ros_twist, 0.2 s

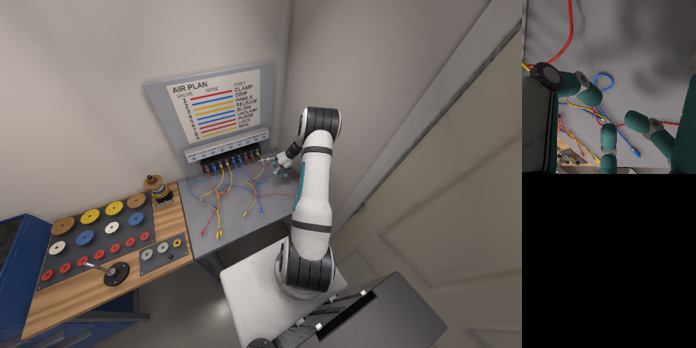R 593 -240 84, 23 42 -88, -95 31 -11, 33, tips 0 -24 132, 113 -37 129, 15 20 133, -15 20 132, -110 -36 132. Base. Camera 11 150 880, 57 -29 -77, -45 -89 0

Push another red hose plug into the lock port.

twist: {linear: {x: -0.013, y: -0.032, z: -0.112}, angular: {x: -0.28, y: 0.40, z: 0.08}}
gripper: {position: 0.033}
thumb: {thumb_x: 0.000, thumb_y: 0.000, thumb_z: 0.000}
index: {index_x: 0.000, index_y: 0.000, index_z: 0.000}
middle: {middle_x: 0.000, middle_y: 0.000, middle_z: 0.000}
ring: {ring_x: 0.000, ring_y: 0.000, ring_z: 0.000}
little: {little_x: -0.002, little_y: 0.000, little_z: -0.006}
cmd_vel: {linear: {x: 0.000, y: 0.000}, angular: {z: 0.00}}
